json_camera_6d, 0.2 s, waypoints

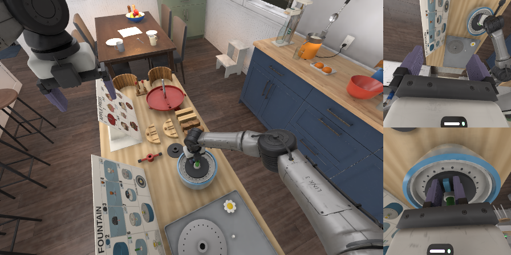R 12 159 833, 0 64 77, 92 -30 24, 27. L -236 -71 368, 0 64 77, 92 -30 24, 94. Base. Camera 1698, 0 -64 -77
{"right": {"position": [0.012, 0.159, 0.833], "rotation": [-0.383, -0.712, 0.588, 0.924, -0.296, 0.244], "gripper": 0.027}, "left": {"position": [-0.236, -0.071, 0.368], "rotation": [-0.384, -0.712, 0.587, 0.923, -0.296, 0.245], "gripper": 0.094}, "base": [0.000, 0.000, 0.000]}

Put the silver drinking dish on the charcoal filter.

{"right": {"position": [0.012, 0.148, 0.821], "rotation": [-0.383, -0.713, 0.588, 0.924, -0.296, 0.243], "gripper": 0.027}, "left": {"position": [-0.236, -0.071, 0.368], "rotation": [-0.384, -0.712, 0.587, 0.923, -0.296, 0.245], "gripper": 0.094}, "base": [0.000, 0.000, 0.000]}
